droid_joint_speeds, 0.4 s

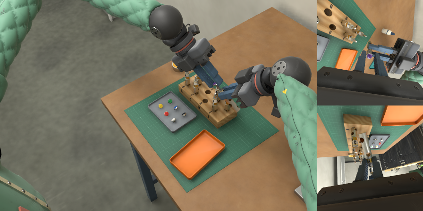R joints 93 32 -90 95 -45 68 -66, 737 64 147, -38 64 -67, -86 -51 0, 13. L joints 108 53 -101 121 93 -46 -78, 720 93 177, 34 -57 -74, 40 -63 67, 22. Torso joints 502. Camera 365 -438 869, 21 60 -77, 89 -45 -11

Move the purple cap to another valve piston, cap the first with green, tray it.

[0.00, 0.00, 0.00, 0.00, 0.00, 0.00, 0.00, 1.00, -0.07, 0.01, 0.08, 0.00, 0.00, -0.02, -2.10, 0.80, -0.003]
